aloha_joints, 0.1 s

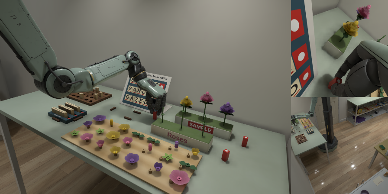R joints -36 18 82 -37 -90 75, 594 228 45, 2 -2 -100, 75 -66 3, 1, tips 19 41 148, 22 70 150, 8 52 83, -13 48 73. Torso joints 693. Camera 351 -544 445, 22 90 -38, 97 -23 3
[-0.636, 0.310, 1.429, -0.654, -1.573, 1.302, 0.01, 0.019, 0.041, 0.148, 0.022, 0.070, 0.150, 0.008, 0.052, 0.083, -0.013, 0.048, 0.073, 0.693]

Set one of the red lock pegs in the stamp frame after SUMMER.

[-0.636, 0.312, 1.458, -0.655, -1.598, 1.282, 0.00, 0.021, 0.055, 0.144, 0.024, 0.056, 0.145, 0.008, 0.052, 0.080, -0.013, 0.049, 0.071, 0.693]
